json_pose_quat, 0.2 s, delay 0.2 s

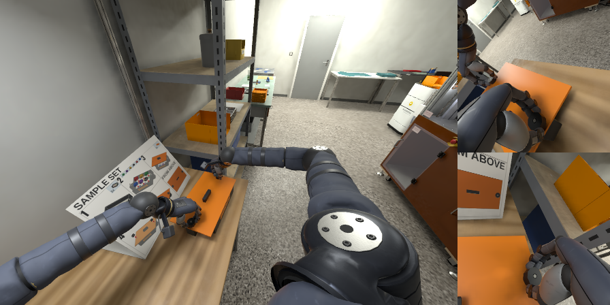R 590 -383 72, 0 0 -100, 97 -22 0, 22, tips 7 27 124, 24 61 125, 7 67 125, -10 40 59, -21 40 53. L 455 -151 73, 0 0 -100, -3 100 0, 23, tips 14 -30 124, 24 -67 125, 7 -68 125, -10 -43 56, -22 -42 51. Base. Head -41 36. Camera 118 -57 637, 61 -53 -59, -65 -76 0
{"right": {"position": [0.590, -0.383, 0.072], "rotation": [0.000, -0.782, -0.623, 0.001], "gripper": 0.022, "thumb": [0.007, 0.027, 0.124], "index": [0.024, 0.061, 0.125], "middle": [0.007, 0.067, 0.125], "ring": [-0.010, 0.040, 0.059], "little": [-0.021, 0.040, 0.053]}, "left": {"position": [0.455, -0.151, 0.073], "rotation": [0.000, 0.014, -1.000, 0.002], "gripper": 0.023, "thumb": [0.014, -0.030, 0.124], "index": [0.024, -0.067, 0.125], "middle": [0.007, -0.068, 0.125], "ring": [-0.010, -0.043, 0.056], "little": [-0.022, -0.042, 0.051]}, "base": [0.000, 0.000, 0.000], "head": [-0.707, 0.630]}

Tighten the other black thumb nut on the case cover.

{"right": {"position": [0.588, -0.385, 0.072], "rotation": [0.001, -0.759, -0.651, 0.002], "gripper": 0.009, "thumb": [0.009, 0.029, 0.123], "index": [0.024, 0.060, 0.124], "middle": [0.007, 0.066, 0.124], "ring": [-0.010, 0.041, 0.057], "little": [-0.021, 0.041, 0.052]}, "left": {"position": [0.453, -0.151, 0.074], "rotation": [0.000, 0.011, -1.000, 0.001], "gripper": 0.008, "thumb": [0.014, -0.058, 0.113], "index": [0.022, -0.052, 0.120], "middle": [0.006, -0.056, 0.120], "little": [-0.021, -0.041, 0.052]}}
